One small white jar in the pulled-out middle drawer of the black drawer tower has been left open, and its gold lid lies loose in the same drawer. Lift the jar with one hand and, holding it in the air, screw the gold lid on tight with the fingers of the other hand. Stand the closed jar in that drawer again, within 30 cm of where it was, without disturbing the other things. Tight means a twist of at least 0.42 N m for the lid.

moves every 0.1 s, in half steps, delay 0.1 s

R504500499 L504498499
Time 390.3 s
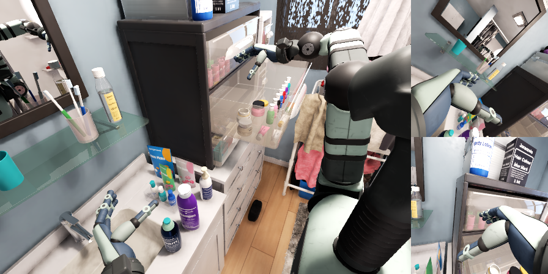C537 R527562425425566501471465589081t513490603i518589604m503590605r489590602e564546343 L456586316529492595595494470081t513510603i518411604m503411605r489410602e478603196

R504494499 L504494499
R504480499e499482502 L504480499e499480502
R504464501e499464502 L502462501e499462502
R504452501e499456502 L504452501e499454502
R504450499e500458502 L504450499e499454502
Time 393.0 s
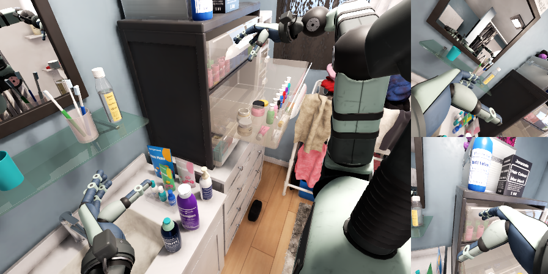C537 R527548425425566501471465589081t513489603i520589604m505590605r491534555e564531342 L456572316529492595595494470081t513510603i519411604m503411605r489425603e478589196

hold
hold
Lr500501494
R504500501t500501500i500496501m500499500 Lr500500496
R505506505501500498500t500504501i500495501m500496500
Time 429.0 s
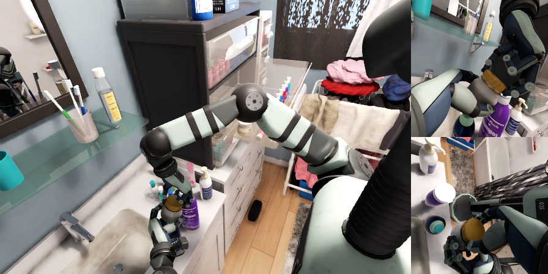C537 R467636352465591479594535496046t511509604i520568605m505569605r491536547e522561362 L463645348539531587586523454055t512493604i520425605m504426605r491464546e453606237

Rt515533492i497483497
hold
hold
R502498500496508499500
R500498502493512498500
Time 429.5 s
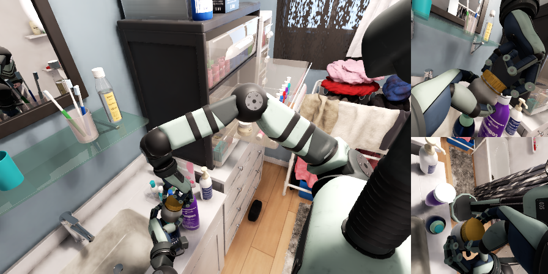C537 R467636352465591479594535496046t511509604i520568605m505568605r491536547e522561362 L463645349539531587586523454055t512493604i520425605m504426605r491464546e453606237

R500500502493510498500
hold
hold
R502498501498504500500
hold
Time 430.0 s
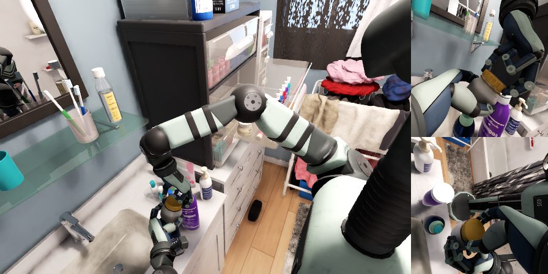C537 R467636352465591478594534492046t512509604i520568605m505568605r491536547e522562363 L463645349539531587586523454054t512492604i519425605m504426605r491464546e453606237

hold
hold
hold
hold
hold
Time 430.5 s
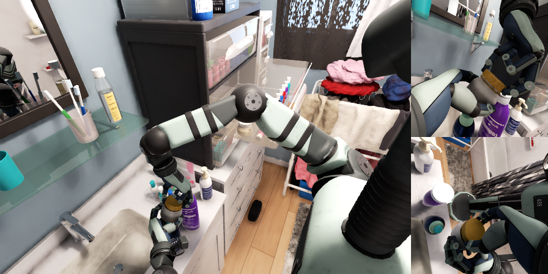C537 R467636352465591479594534492046t512509604i520568605m505568605r491536547e522562363 L463645349539531587586523454054t512492604i519425605m504426605r491464546e453606237

hold
hold
hold
hold
hold
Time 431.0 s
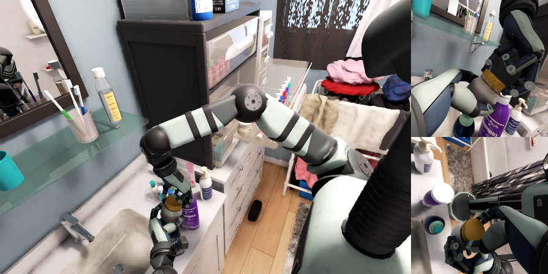C537 R467636352465591479594534492046t512509604i520568605m505568605r491536547e522562363 L463645349539531587586523454054t512492604i519425605m504426605r491464546e453606237

R502500501498502500500 L501498498500498502500t502470495i499517499m501517497r500500501
R502500501498500500500 L501498498500500500500t501488501i500505502m501504500r500501504
Lt501508501i500494501m501490500r500502508
Lt501515500i500489500m501485500r500501506
Rm500486497 Lt500518498i500490499m501484499r500501505
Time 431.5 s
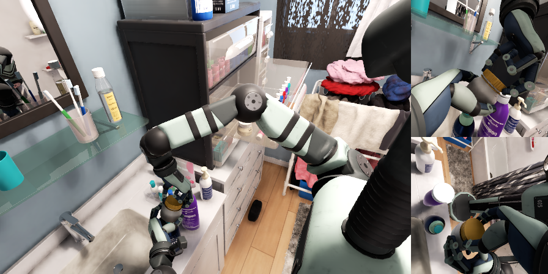C537 R467636352465591479594534493046t518509605i519568605m504567605r491536547e522562362 L463645349540531586585522452057t513493605i519422606m505424606r491465550e453606237

R502496501t497532492 Lt499514497i500491498
R510486506500496500500t491531493m501490497 L500498494t499506498m500497499
R518472514504490501500t488531493 L498494484i500498499m500501500
R530452528507484504500 L493490471
R541436541509480504500t490531493i500481497m502488497 L486486460
